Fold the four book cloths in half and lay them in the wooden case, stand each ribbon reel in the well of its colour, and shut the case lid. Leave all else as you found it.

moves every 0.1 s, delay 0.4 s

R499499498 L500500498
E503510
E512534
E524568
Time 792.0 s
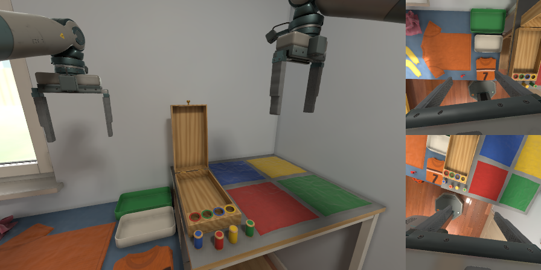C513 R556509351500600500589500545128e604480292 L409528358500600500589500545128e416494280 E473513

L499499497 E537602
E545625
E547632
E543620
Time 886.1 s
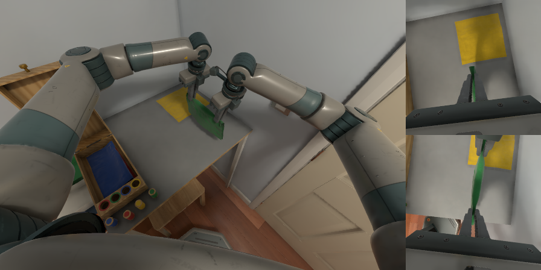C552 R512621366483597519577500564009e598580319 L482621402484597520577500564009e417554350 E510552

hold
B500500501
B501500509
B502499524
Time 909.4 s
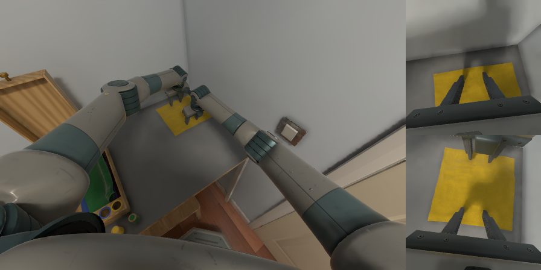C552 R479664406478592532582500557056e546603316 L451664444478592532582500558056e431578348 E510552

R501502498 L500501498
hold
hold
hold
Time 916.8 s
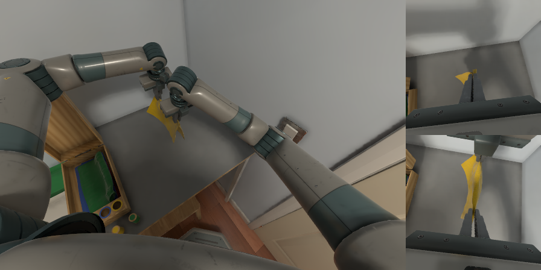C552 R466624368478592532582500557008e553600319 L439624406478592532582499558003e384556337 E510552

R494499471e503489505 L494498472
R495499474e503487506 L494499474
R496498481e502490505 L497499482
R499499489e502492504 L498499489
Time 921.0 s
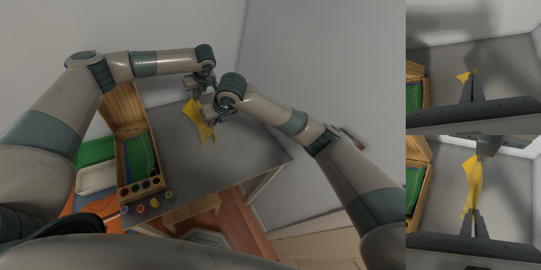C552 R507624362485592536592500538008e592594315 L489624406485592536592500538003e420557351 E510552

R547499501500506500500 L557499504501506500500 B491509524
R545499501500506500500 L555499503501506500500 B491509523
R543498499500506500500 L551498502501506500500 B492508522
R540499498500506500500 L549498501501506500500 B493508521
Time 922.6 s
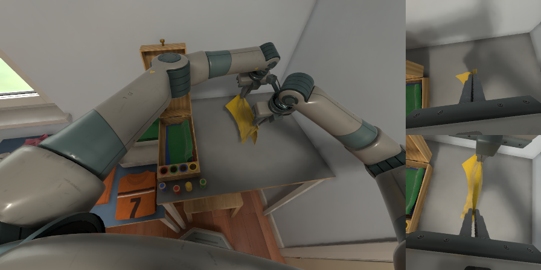C552 R555624363494592538599500516008e626592295 L548624410494592539599500516003e475556346 E510552

R500498499
hold
hold
hold
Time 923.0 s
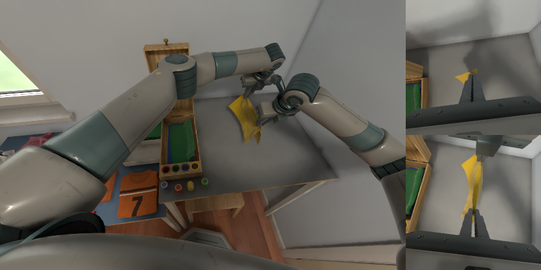C552 R558624363494592538599500515008e627591293 L551624410495592539599500515003e479556344 E510552

hold
hold
hold
hold
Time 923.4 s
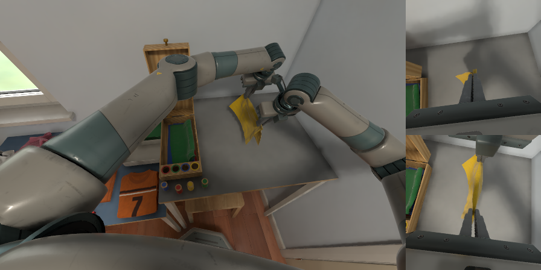C552 R558624363494592538599500515008e627591293 L552624410495592539599499515003e479556344 E510552

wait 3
R493498498 L493498497
R487497496 L487497496
R481497495 L481497495
R478496494500500501500 L477496494500500501500
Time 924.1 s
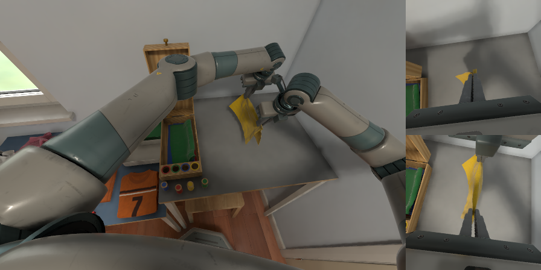C552 R558624363494592538599500515008e627591293 L552624410495592539599499515003e479556344 E510552

R475496494 L475496493
R475496493499500501500 L474496493499500501500
R473496493499500501500 L472496493499500501500
R471495493499500501500e485495516 L471496492
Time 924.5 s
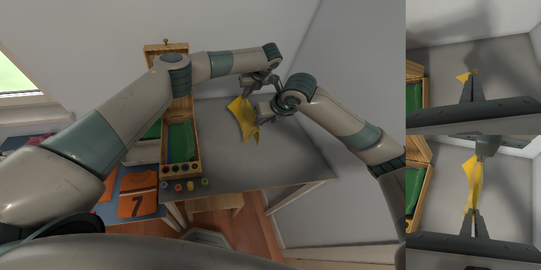C552 R555623362494592538599500514008e626592294 L548623409495592539599499515003e475556345 E510552

R469495492499500502500e487489517 L468496492499500502500
R467495492e486489518 L467496492
R466496491499500502500e483493517 L466496492499500502500
R464496491499500502500e480492519 L465496491499500502500
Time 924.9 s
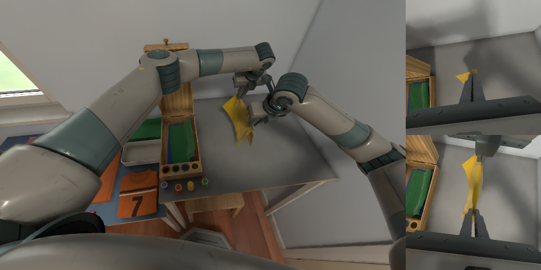C552 R548622361493592538599501514008e621593298 L541622407494592538599500515003e467555348 E510552

R463496491499500503500e482490518 L463496491499500502500
R461496491e480490519 L461497491499500503500
R461496491499500503500 L460497492499500503500
R459497491499500503500 L460498491499500503500
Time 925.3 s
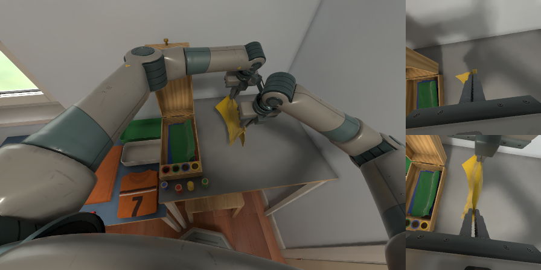C552 R538621358492592537599503514008e617590303 L531621405492592538599502514003e457554350 E510552

R459498492499500503500e476492518 L459498492499500503500
R458498492499500503500e476488519 L459499491499500503500
R458498492499499504500 L458499492499500504500
R458499491499499504500 L457499491498500504500
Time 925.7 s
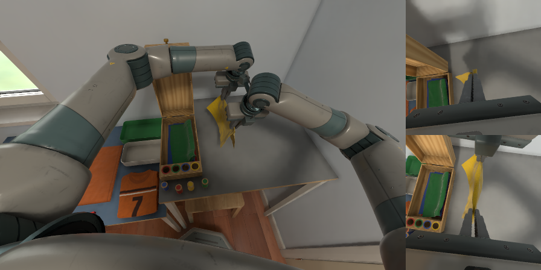C552 R527620356489593536599506514008e611587309 L520621403490592537599505514003e446554352 E510552

R458499491499500505500 L457499492498500504500
R457500491499500505500 L457500491498500505500
R457500491499500505500 L457500491498500505500
R457500491499500505500 L457500491498500506500
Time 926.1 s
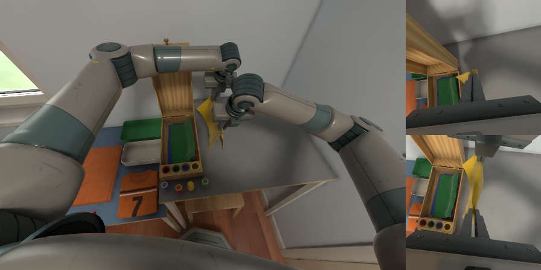C552 R514620354486593535599509514008e603585315 L507621400487592536599508514003e436553352 E510552

R458499492499500506500 L458500492499499506500
R459499492499500506500 L459500492499499506500
R460499492499500506500 L460500492499500506500
R461500492499500506500 L461500493498500506500
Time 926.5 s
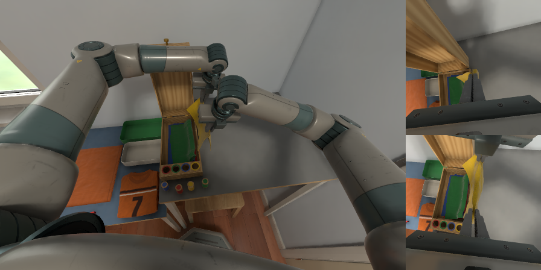C552 R501620351482592534598514514008e593586318 L494621398483592535598513514003e425552351 E510552

R461500493499500506500 L462500493498500506500
R462500493499499506500 L463500493499500506500
R464501493499499506500 L463501493499500506500
R465502493499500506500e477506501 L465502493499500505500
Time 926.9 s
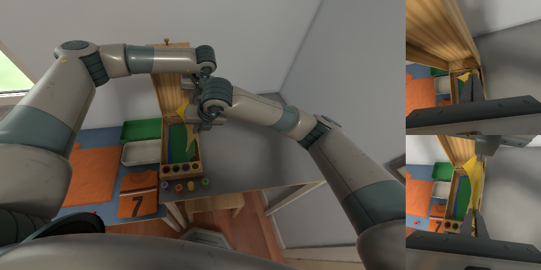C552 R488620349476591533597520514008e583589321 L481621396477591534597519514003e416551350 E510552

R466504493500500506500 L466504494499500505500
R468505494500500505500 L468506494499500505500
R471507494500500505500 L470507494500500505500
R474508495499500505500 L473508495500499505500
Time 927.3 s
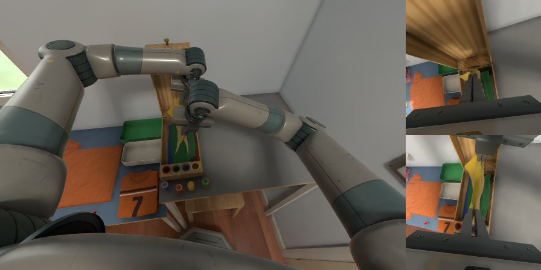C552 R476621348471590531596526514008e575592321 L470622394472590532596525513003e409550348 E510552

R477508495 L477508495500499505500
R480510496499500504500 L481510496499500504500
R483511496500500504500 L484511496499500504500
R486513497 L486513497
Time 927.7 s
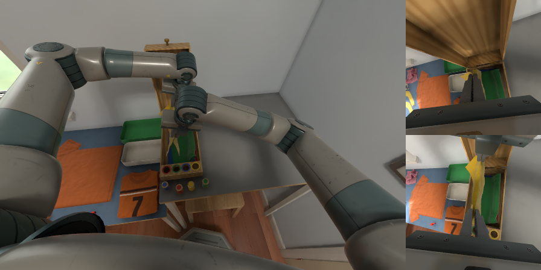C552 R466623346466589531594531513008e568594321 L459624393467589532594530513003e402550346 E510552

R489513497500500503500 L489513497500500503500
R491513497 L491513497
R494509497500500502500 L494509497500500502500
R497505497 L497505498
